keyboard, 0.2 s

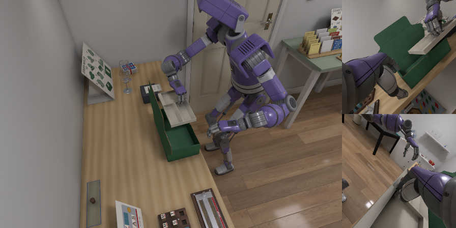R 44 883 982, 4 99 -10, 53 -11 -84, 0, tips 16 42 124, 21 54 125, 4 50 125, -12 47 121. L 214 876 707, -42 91 1, 91 42 -3, 65, tips 15 -7 124, 21 -87 125, 4 -87 126, -13 -88 122. Base. Camera 1820, -2 71 70, 100 2 0

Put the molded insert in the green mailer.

L> x1 B 5 26 0.1
